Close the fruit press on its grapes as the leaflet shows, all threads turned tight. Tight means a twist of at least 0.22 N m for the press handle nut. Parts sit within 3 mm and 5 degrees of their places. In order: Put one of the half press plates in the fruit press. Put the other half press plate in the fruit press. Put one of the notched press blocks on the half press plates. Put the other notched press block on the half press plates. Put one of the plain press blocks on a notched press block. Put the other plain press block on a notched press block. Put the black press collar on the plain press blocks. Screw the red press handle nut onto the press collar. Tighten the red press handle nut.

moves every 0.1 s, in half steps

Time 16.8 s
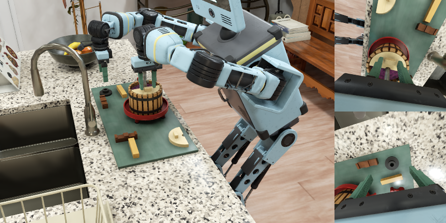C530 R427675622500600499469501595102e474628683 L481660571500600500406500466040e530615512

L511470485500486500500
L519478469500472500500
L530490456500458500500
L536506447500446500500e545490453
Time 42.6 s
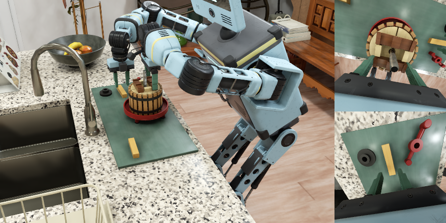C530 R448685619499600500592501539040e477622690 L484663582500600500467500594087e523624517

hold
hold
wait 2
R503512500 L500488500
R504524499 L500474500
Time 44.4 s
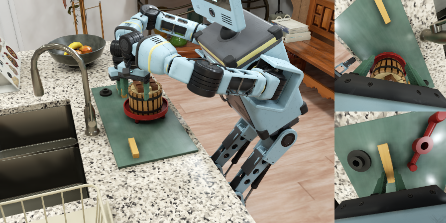C530 R448695619499600500592500539021e475626690 L470662555500600500410500543084e531621506

L510554431499442498463
L509550427499442498500
L502542420500446500500
L494536416500452500500
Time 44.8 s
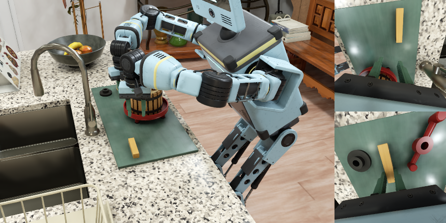C530 R448695619499600500592500539021e475626690 L472674537500600500400500496040e537625496

L487530421500462500500
L486530429499472498500
L489532454497484500500
L495530479498492501500
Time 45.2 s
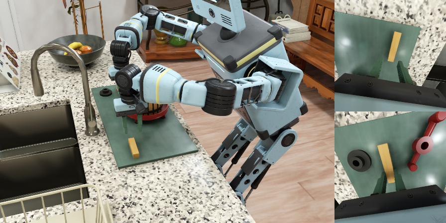C530 R448695619499600500592500539021e475626690 L469681523500600500403500474040e540630492

L498518494
hold
hold
hold
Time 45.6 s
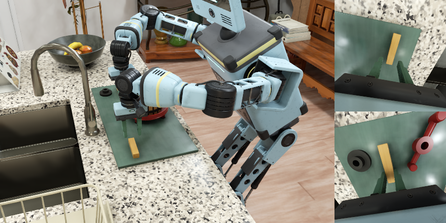C530 R448695619499600500592500539021e475626690 L468683522500600500404500473040e540631492

R500486500
R502468499
R507448493500494500500 L500500500
R515432487500484500500
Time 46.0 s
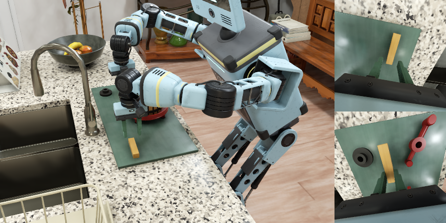C530 R449687618499600500591500542021e476624690 L468683522500600500404500473040e540631492

R525414477500472500500e512456486
R532404469500464500500
R540406464502458499500
R544414461502452499500
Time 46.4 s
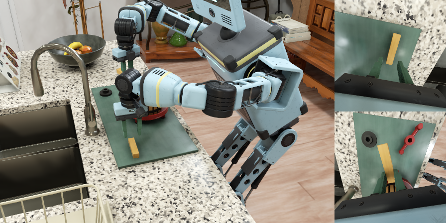C530 R457667611499600500575500566021e479615686 L468683522500600500404500473040e540631492

R546426457500446500500
R549436455500442500500
R550446454500440500500e510474459
R552456453500440500500e508478457
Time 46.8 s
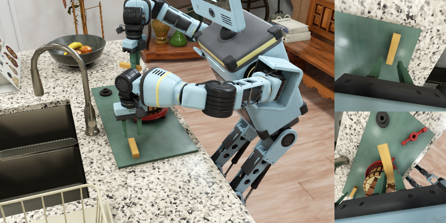C530 R467654602499600500540501592021e480609677 L468683522500600500404500473040e540631492

R552462453502436499500e507484455
R550470454500436497500e506490456
R546480457499438498500
R540490464500440500500
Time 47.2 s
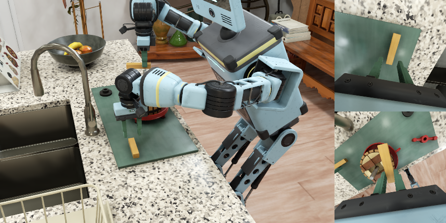C530 R477648592500600499494501600021e481607668 L468683522500600500404500473040e540631492

R527512476500448500500
R516530484500458500500
R508536487500474500500
R503530488500486500500
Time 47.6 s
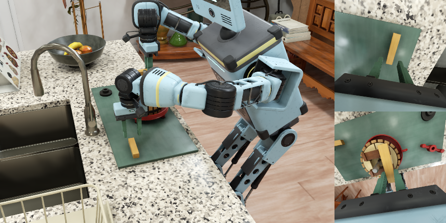C530 R480653588500600500467500594021e480611664 L468683522500600500404500473040e540631492

R501518492
R502506496
hold
hold
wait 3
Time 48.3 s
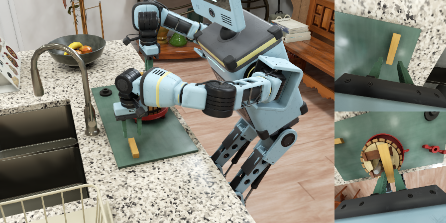C530 R481655587500600500466500594021e479612663 L468683522500600500404500473040e540631492

R499506498485500493500
R499514496473498490500e485524548
R497516500477498492500
R498510501489500495500
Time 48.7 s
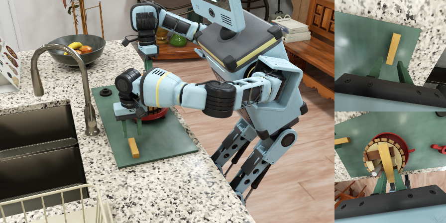C530 R481657587505599486465514593021e477615670 L468683522500600500404500473040e540631492

R500506503
R500502503501500502500
R500504503512500506500
R502506499523500508500
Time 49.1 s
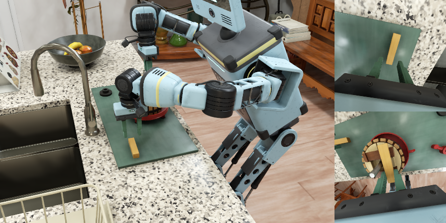C530 R480658588504599488466512593021e477615669 L468683522500600500404500473040e540631492

R503506493520500508500
R503504493514500505500
R500504497
hold
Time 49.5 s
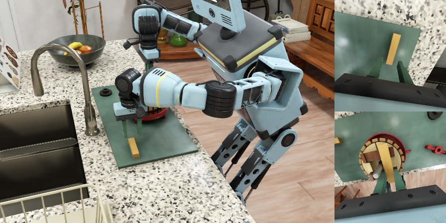C530 R481659587500600499466500594021e479613663 L468683522500600500404500473040e540631492

hold
hold
R500504500500500500511
hold
hold
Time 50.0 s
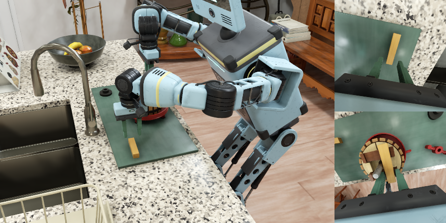C530 R481659587500600499465501594029e479613663 L468683522500600500404500473040e540631492

hold
hold
hold
R500486500 L497510500
R500470500 L496522501
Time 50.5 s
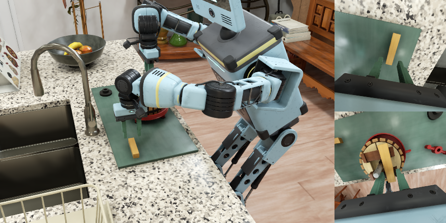C530 R481657587500600499466501594032e479613663 L468685522500600500404500473040e540631492

R500458503 L497536502500502500500
R497456512502502499500 L498542501
R486466535500508500500 L500536500e498510497
R474480556500514500500 L500524500500500500472e499502498
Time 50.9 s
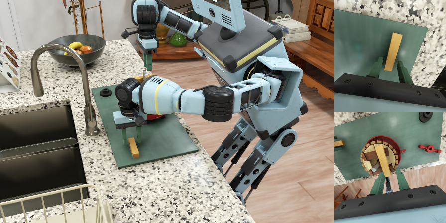C530 R479649591500600499469501595032e480610665 L468692522500600500403500474040e539634492

R461494572500520500500
R450508578500524500516e497508574 L500504500
R435526567500530500500e497514564
R423544551500534500500
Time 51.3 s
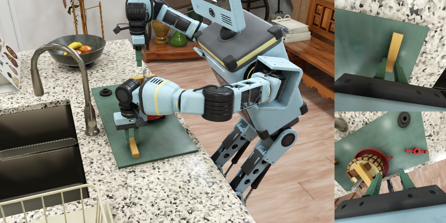C530 R467653607500600499489501599048e479612680 L468693522500600500403500474021e539634492

R414560535502536499500
R412566524500538500500
R410568523500536500500
R408566527501534502500
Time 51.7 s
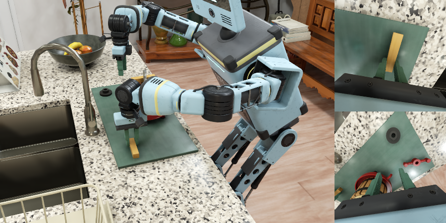C530 R448667613501600500516500599048e476620684 L468693522500600500403500474021e539634492

R407562535501530502500
R407558542498524501500e492528506
R423554543498518501500
R444548535501512502500
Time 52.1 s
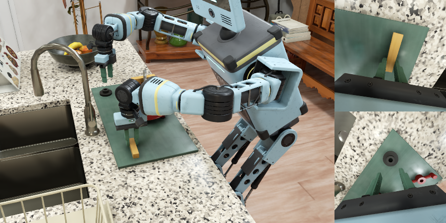C530 R430679622500600500532500595048e474627684 L468693522500600500403500474021e539635492

R468542521501506502500
R486532508
R494518502
hold
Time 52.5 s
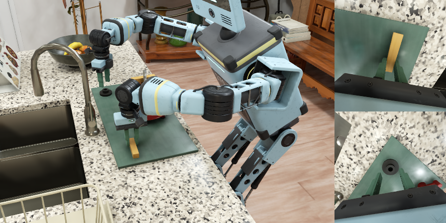C530 R427685624500600500534500594048e473631685 L468693522500600500403500474021e539635492

R500500500
hold
hold
L500486500
L500470503
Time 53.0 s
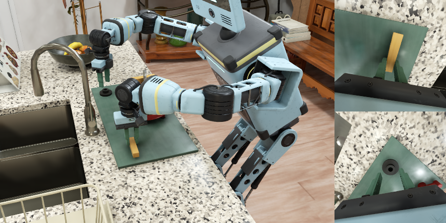C530 R427685624500600500534500594048e473631685 L468691522500600500403500474021e539634492

L503458510500506500500
L508454524500516500500
L513448545500528500500
L519442560500540500500
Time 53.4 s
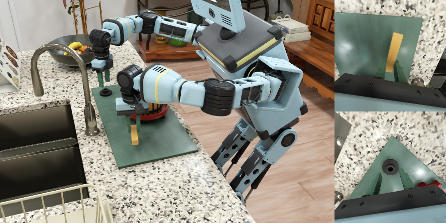C530 R427685624500600500534500594048e473631685 L470681529500600500401500489021e539630493

L521438566500550500500
L520438565502556499500
L520440559502558499500
L519440558500560500500e494466522
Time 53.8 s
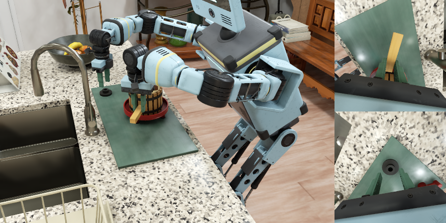C530 R427685624500600500534500594048e473631685 L475667542500600500405500531021e537624497

L520442555500560500500
L519444553502562499500
L520448555502562499500
L519450558501562502500
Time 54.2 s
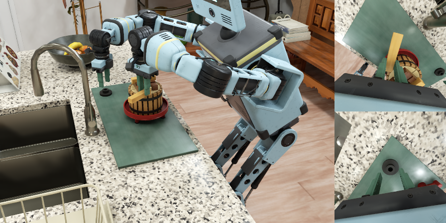C530 R427685624500600500534500594048e473630685 L479657553500600500425500566021e535618502

L524458567501560502500
L525470573500554500500
L523488577500544500500
L519504570500532500500e482492533
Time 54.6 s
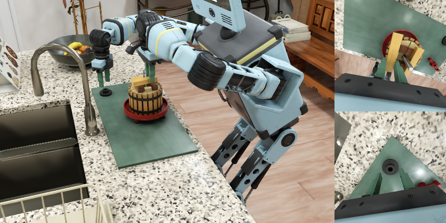C530 R427685624500600500534500594048e473630685 L485651570500600500460500592021e531616509

L513514552500518500500
L506516533500508500500
L501512514502504499500
L499506506
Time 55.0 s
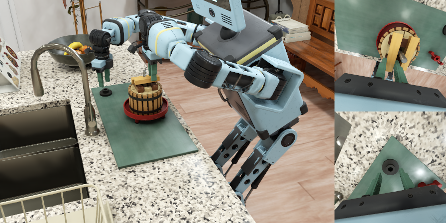C530 R427685624500600500534500594048e473630685 L486654576500600500466500594021e529616513

hold
hold
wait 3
L498506504515500507500
L496514505527498510500
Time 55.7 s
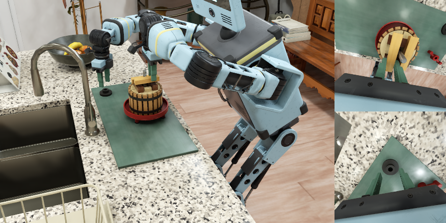C530 R427685624500600500534500594048e473630685 L486654577499600504467496594021e529617511

L498514501521498509500
L499510498511500505500
L502506499
L502504496499500498500
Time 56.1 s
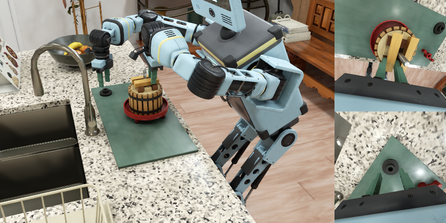C530 R427685624500600500534500594048e473630685 L485657576495599515467484593021e531621506

L500504497486500495500
L498506501477500492500
L499506506480500492500
L501504504486500495500
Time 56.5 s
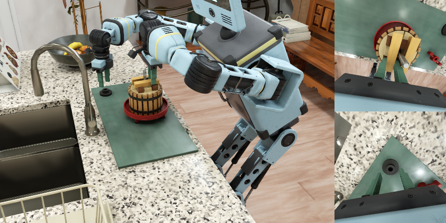C530 R427685624500600500534500594048e473630685 L485658577499600503466497594021e528619512

L500504500
hold
hold
hold
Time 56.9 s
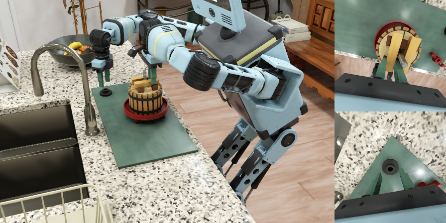C530 R427685624500600500534500594048e473630685 L485658577499600500466500594021e528618513

L500502500502500499511
hold
hold
L500500500500500500500
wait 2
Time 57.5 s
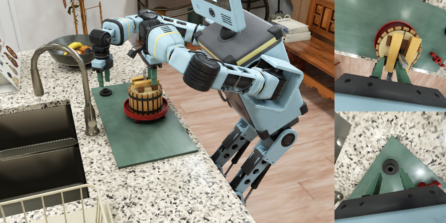C530 R427685624500600500534500594048e473630685 L485658577500600500466500594032e528618513

R500510500 L500484500
R502522499 L502468496
R503536500 L511458485
R500540500 L521454465e527478476
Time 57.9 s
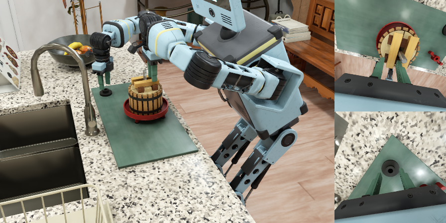C530 R427690624500600500534500594048e473632685 L486653575500600500466500594032e529616513

R500534500 L541454434e549478448
R500524500500500500470 L558460406
L571478390
L573494386
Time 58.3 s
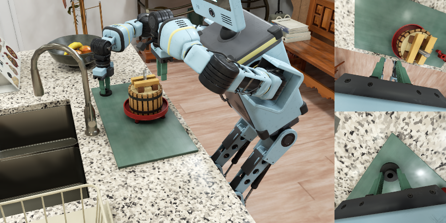C530 R427695624500600500534500594036e473635685 L495645560499600500466500594032e542614498

R499500498 L567504398e590512423
L557508412e590500440
L542506435e567504459
L527504459
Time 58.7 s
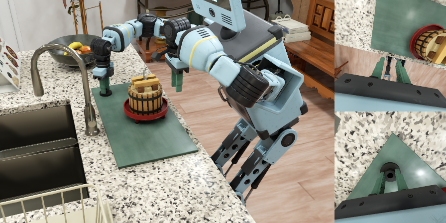C530 R427695624500600500534500594027e473635685 L510646538500600501466499594032e559616484

L512500479
hold
L500500500
hold
hold
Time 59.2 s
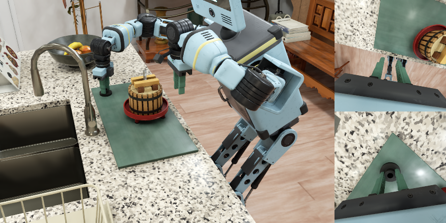C530 R427695624500600500534500594027e473635685 L511646535500600500466500594032e561617482

R500484500
R502466499500502500500 L500500500
R513446488498506501500
R528434477498510501500
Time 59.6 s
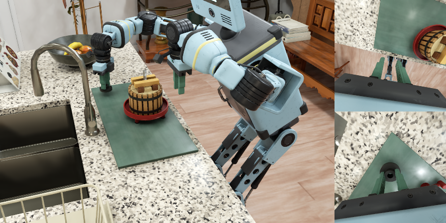C530 R429687622499600499537501593027e473632685 L511646535500600500466500594032e561617482

R546420462500516500500
R560408447500524500500
R567404442502530499500e514440465
R567404442500534500500
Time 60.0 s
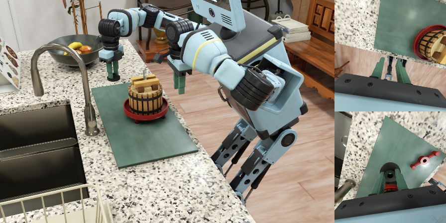C530 R441667611499600500554500584027e475622680 L511646535500600500466500594032e561617482

R565406443500536500500
R566410445500538500500
R565412443500540500500
R567418442500542500500
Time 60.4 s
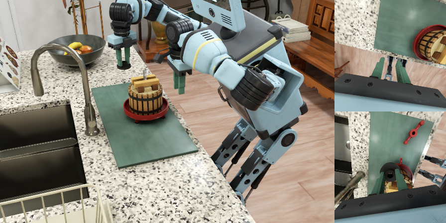C530 R454650600499600500573501568027e480610671 L511646535500600500466500594032e561617482

R572432439500540500500e533450447
R575448436500534500500e535454445
R573474437500526500500
R568496441499520498500
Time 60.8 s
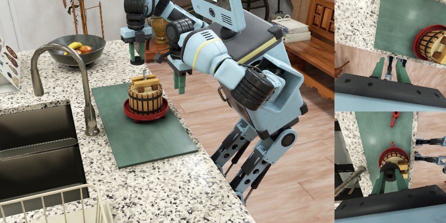C530 R469639586499600500588501547027e486601659 L511646535500600500466500594032e561617482

R548512458499512498500
R528516475500508500500
R513514488
hold
